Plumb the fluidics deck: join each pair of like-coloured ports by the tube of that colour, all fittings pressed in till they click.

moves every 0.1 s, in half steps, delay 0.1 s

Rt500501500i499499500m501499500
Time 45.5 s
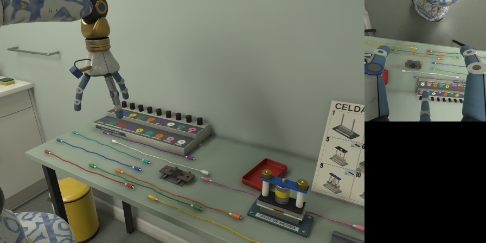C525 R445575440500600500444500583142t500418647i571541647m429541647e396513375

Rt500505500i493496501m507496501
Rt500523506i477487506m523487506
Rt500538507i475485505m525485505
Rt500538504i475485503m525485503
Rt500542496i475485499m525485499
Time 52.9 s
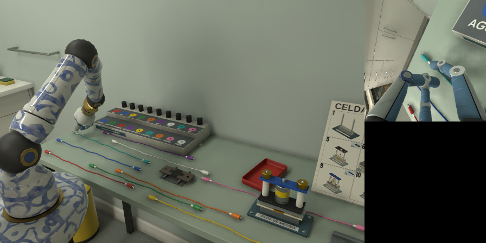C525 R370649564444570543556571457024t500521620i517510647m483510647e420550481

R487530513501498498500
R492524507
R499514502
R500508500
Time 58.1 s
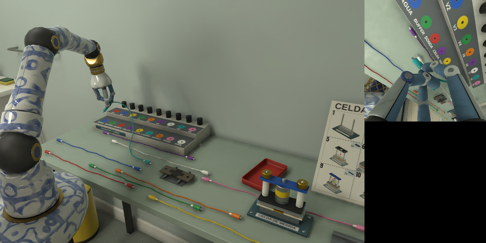C525 R419620555522598499597478495009t500521618i507498641m492497641e391537478

R605504475502470448500
R605506475505472448500
R602512475506472449500
R597524479508472450500
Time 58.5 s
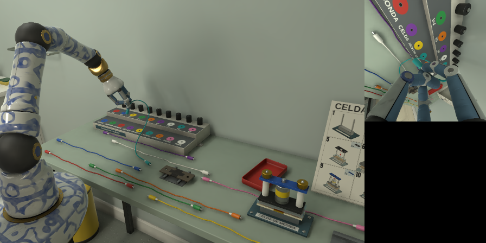C525 R442621550555583510582444513009t500521618i507498641m492497641e387533474

R578532484509478459500
R557538488508482470500
R535534494503488482500e481518521
R517524498
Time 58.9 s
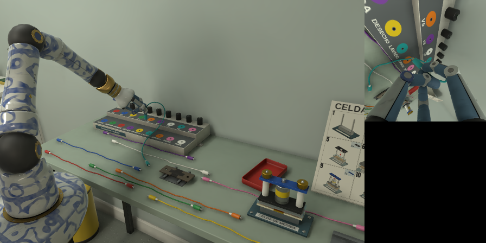C525 R456628547570569521566427520009t500521618i507498641m492497641e381535477

R508514499
R503504500
hold
hold
R498506499501500498500
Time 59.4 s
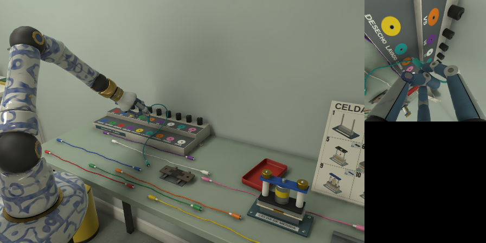C525 R457630547570568522565427520009t500521618i507498641m492497641e381536478

R498516496501500496500
R498528493502500494500
R499536492503500492500
R499536492503500492500
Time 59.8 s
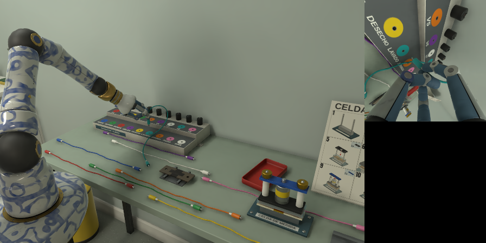C525 R456634546572566522563424519009t500521618i507498641m492497641e376540481

R500532493502500494500
R504524495
R504516498
R503510500
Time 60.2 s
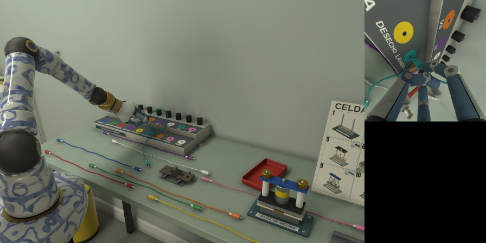C525 R457640545574563523560422518008t500521618i507498641m492498641e371545485

R501506498
hold
hold
hold
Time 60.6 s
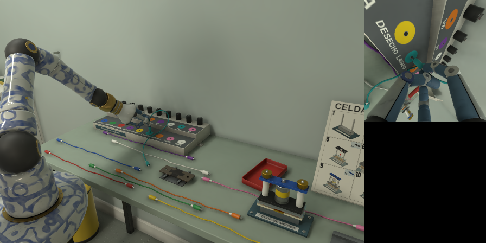C525 R457641545574563523560422518008t500521618i507499641m492499641e371546485

hold
hold
hold
R500498500
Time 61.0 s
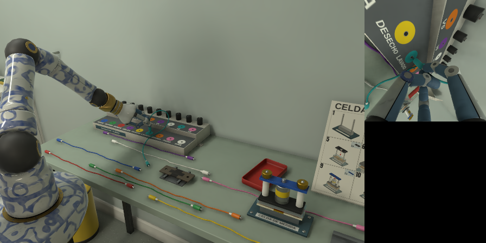C525 R457641545574563523560422518008t500521618i507499641m492499641e371546485

R500494500
R499494502
R493496502
R494502501
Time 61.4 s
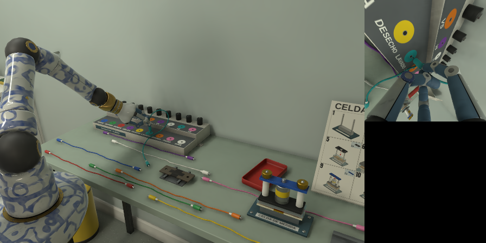C525 R457640545574563523560422518008t500521618i507499641m492499641e371545484

R497506500
R500508500
R500506500
R500506500
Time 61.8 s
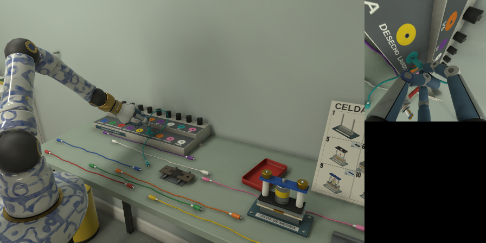C525 R456641545574563523560422518008t500521618i507499641m492499641e371546485

hold
hold
hold
R497508500
R494514501
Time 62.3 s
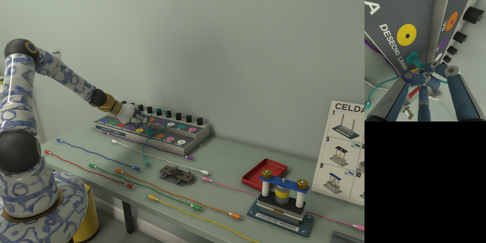C525 R456641545574563523560422518008t500521618i507499641m492499641e371546485

R494518501
R496520499
hold
hold
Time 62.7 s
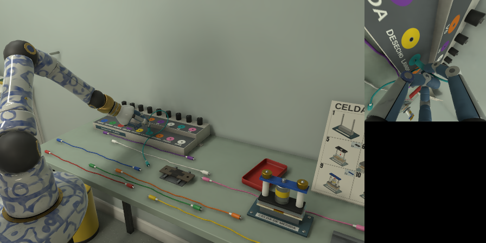C525 R455643545575562523560422518009t500521618i508503642m493504642e369548486

Rt500500502
hold
R502512501
R500516500t500500498
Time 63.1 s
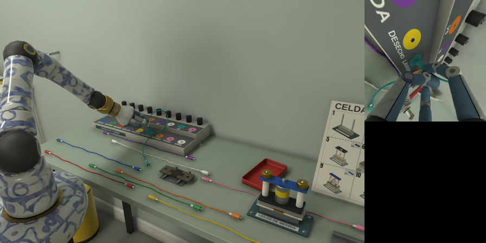C525 R455643545575562523560422518009t500521620i508503642m493505642e369548486

R500520497
R498522496m515490490
R497524498499498502500
R497524500
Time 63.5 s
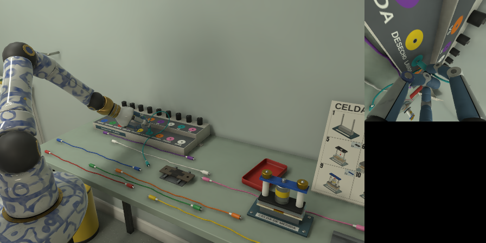C525 R455644544575562524559421518013t500521617i508508643m492508643e367549486

hold
hold
hold
hold
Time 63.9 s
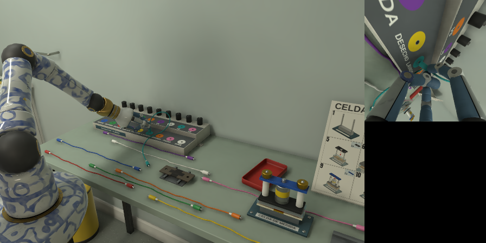C525 R454645544575562524559421518014t500521617i509508644m492509644e366550487

hold
hold
hold
hold
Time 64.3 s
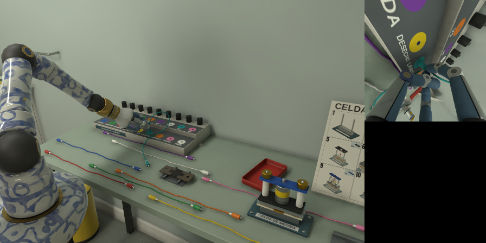C525 R454645544575562524559421518013t500521617i509507643m491507644e366550487

R500512500
R497512500
hold
hold
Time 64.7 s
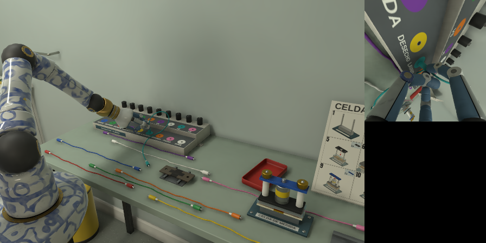C525 R454645544575562524559421518012t500521617i509506643m491507644e366550487

hold
R499514502
R497516500
R496518502
R496520502
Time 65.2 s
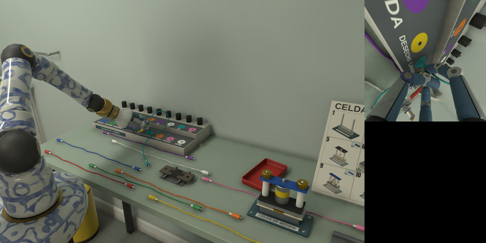C525 R453646544575562524559421518013t500521617i508507644m491508644e366550487

R496522502
hold
Rt500500501
hold
Rt500500502
hold
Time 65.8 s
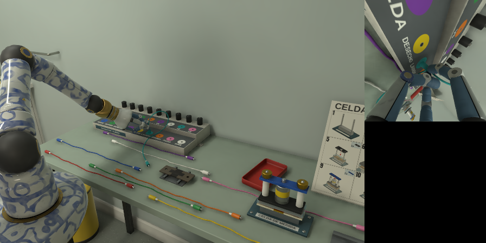C525 R453646544575561524559421518016t500521619i508510644m491510644e365551487

R502508504
R505498504
R508492503
R505490504
R503492502
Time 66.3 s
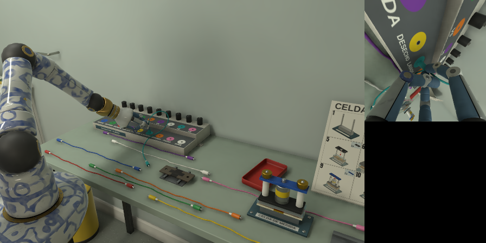C525 R454644544575562523559422519009t500521620i507502642m491502643e368548486

Rm516495490
Ri485498491
hold
Rt500500498i506504502m497502500
Ri512507501m490506499
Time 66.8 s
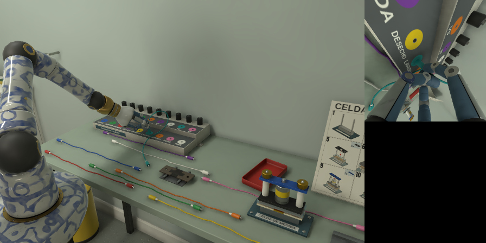C525 R455644544574563523560422519008t500521619i507500642m492500642e368548486

Ri511506499m490506499
R500500500i513507502m488508501
Ri504504504m495505504
Ri500503504m500503504
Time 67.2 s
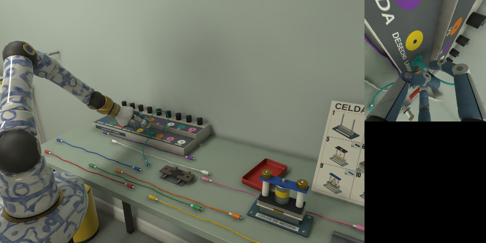C525 R454644545574563524560422519027t500521618i521508644m480508643e368548486

Rt500500501i497501502m503501503
Rt500500502i497500501m503500502
Rm502500501
hold
Ri499500500
hold
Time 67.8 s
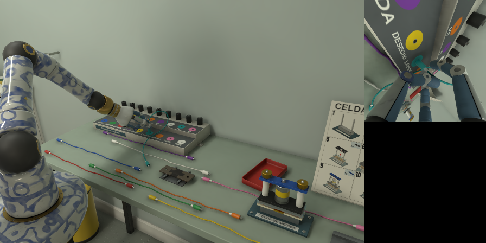C525 R454644545574563524560422519024t500521620i517509646m483509646e368548486

hold
R497496498
R491490495
R483478492
R479466489499500502500
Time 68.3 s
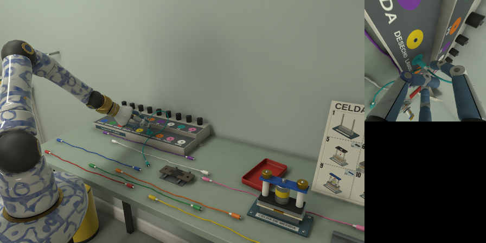C525 R452641544574563524560422519024t500521620i517509646m483509646e367545484

R482458484494496511500
R487456480491490521500
R496458479487484533500
R502462481481476541500
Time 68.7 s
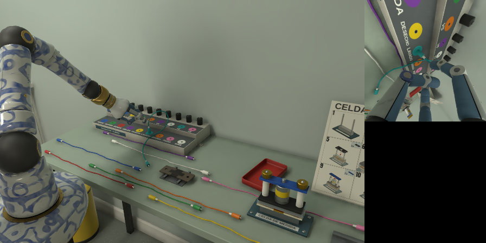C525 R448633540563574525569433527024t500521620i517509646m483509646e380531472

R508460483477472546500
R509460482476468545500
R508460476476464542500
R509464469472460539500
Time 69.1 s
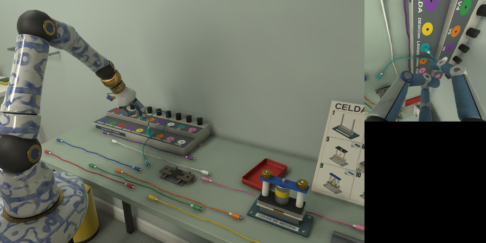C525 R449625536532592521575462553024t500521620i517509646m483509646e403524459

R512472461473456535500
R513478454474454531500
R514488445475452523500
R514502443477450517500
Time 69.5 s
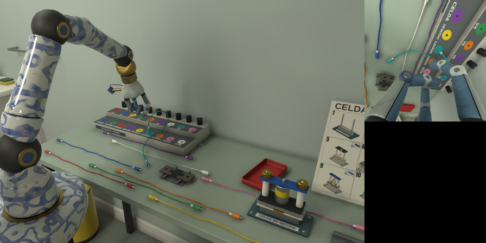C525 R451620526507599509558489581023t500521620i517509646m483509646e413525454

R514516443475448513500
R513528447474448511500
R510540457473450509500
R507546465470452507500
